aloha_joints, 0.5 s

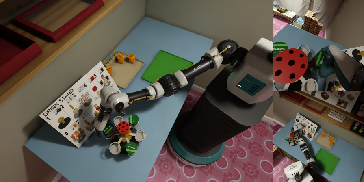R joints 68 20 47 28 -82 -11, 687 -372 930, -9 20 -98, 100 5 -8, 38, tips 15 18 124, 23 73 125, 6 69 125, -10 43 56, -22 41 51. Torso joints 292. Base. Camera 773 -82 1745, -38 -38 -84, -71 70 0
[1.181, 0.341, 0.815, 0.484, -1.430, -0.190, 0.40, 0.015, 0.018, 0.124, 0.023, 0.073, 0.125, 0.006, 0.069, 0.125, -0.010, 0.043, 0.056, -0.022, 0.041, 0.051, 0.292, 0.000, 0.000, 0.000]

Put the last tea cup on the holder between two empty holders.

[1.180, 0.341, 0.807, 0.485, -1.421, -0.194, 0.24, 0.018, 0.032, 0.121, 0.022, 0.063, 0.123, 0.006, 0.066, 0.124, -0.010, 0.043, 0.055, -0.021, 0.041, 0.052, 0.292, 0.000, 0.000, 0.000]
